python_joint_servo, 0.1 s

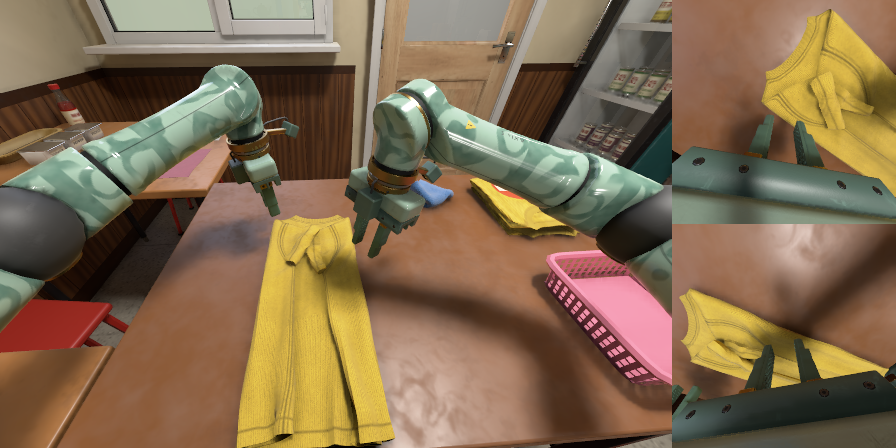R joints 107 30 -72 98 -128 118 -98, 569 -92 86, -1 18 -98, -81 -57 -10, 29. L joints 111 11 -73 54 122 -120 16, 702 84 85, 5 -10 -99, -92 -39 -1, 29. Torso joints 115. Base. Head -6 40. Camera 265 -9 392, 76 -8 -64, -10 -99 0
right.servo_j([1.859, 0.526, -1.261, 1.711, -2.229, 2.066, -1.707])
right.gripper.move(0.029)
left.servo_j([1.929, 0.186, -1.274, 0.941, 2.136, -2.091, 0.277])
left.gripper.move(0.029)
torso.move(0.115)
base.move(0.000, 0.000, 0.000)
head.move(-0.100, 0.699)

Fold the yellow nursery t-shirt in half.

right.servo_j([1.879, 0.445, -1.292, 1.509, -2.254, 2.055, -1.671])
left.servo_j([1.911, 0.157, -1.236, 0.867, 2.100, -2.085, 0.099])
head.move(-0.101, 0.699)
